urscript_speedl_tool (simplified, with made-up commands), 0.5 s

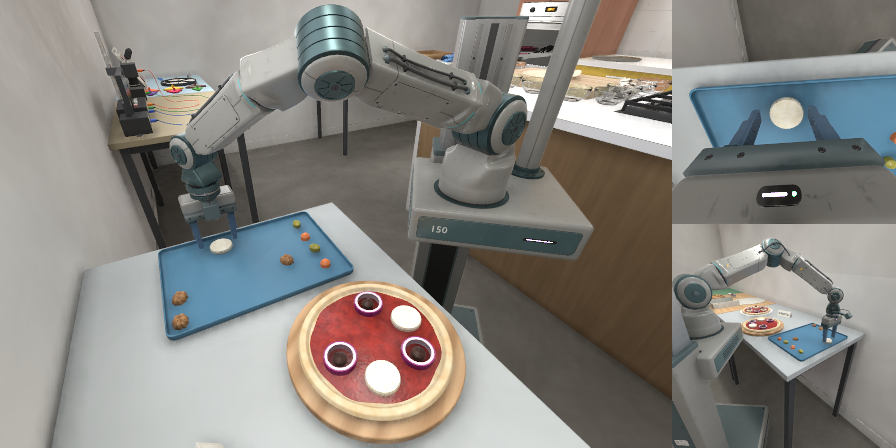R -290 452 616, -1 100 0, 87 1 49, 68. Base. Camera 1285, 0 56 83, 100 1 0

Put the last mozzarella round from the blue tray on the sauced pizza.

speedl(in_tool([-0.011, 0.006, 0.013, 0.00, 0.00, 0.00]), a=5)
rq_move(98)
set_base([0.000, 0.000, 0.000])
